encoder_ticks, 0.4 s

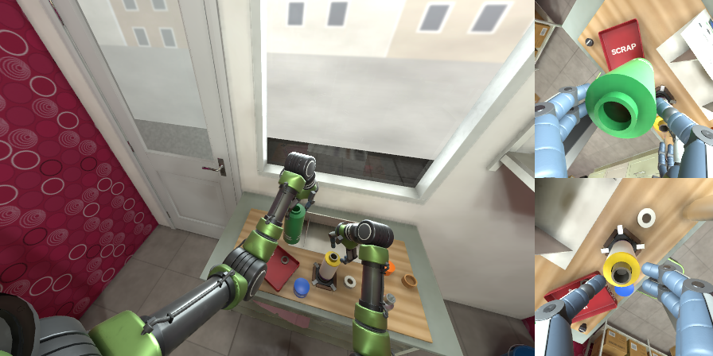R joints 10 4 116 25 -89 144, 518 -249 257, 0 -1 -100, -84 -54 0, 44, tips 0 -31 145, 12 30 146, -12 30 146. L joints -29 42 83 13 -102 156, 599 -68 386, -14 21 -97, 51 -82 -26, 71, tips 0 43 145, 12 -44 146, -12 -44 147. Torso joints 788. Base. Camera 119 5 982, 75 6 -66, 8 -100 0
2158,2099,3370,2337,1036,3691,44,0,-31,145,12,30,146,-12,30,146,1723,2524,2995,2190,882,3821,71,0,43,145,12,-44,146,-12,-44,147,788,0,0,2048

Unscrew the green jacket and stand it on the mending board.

2139,2076,3329,2337,1096,3668,44,0,-31,145,12,31,146,-12,30,146,1842,2499,2968,2202,926,3770,56,0,9,136,12,-17,142,-12,-17,142,788,0,0,2048
